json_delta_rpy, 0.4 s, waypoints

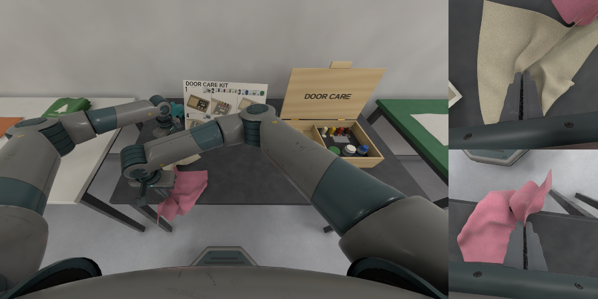R 377 226 81, 7 0 -100, 2 100 0, 2. L 633 256 31, -8 0 -100, -89 45 7, 2. Base. Head 0 52. Camera 132 3 682, 61 0 -79, 0 -100 0

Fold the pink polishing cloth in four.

{"right": {"position": {"x": -11.0, "y": -0.2, "z": 10.0}, "rotation": {"roll": 0.0, "pitch": 4.8, "yaw": 1.5}, "grip": 0.00}, "left": {"position": {"x": 22.0, "y": 2.8, "z": 3.3}, "rotation": {"roll": 0.4, "pitch": -5.5, "yaw": 2.0}, "grip": 0.00}}
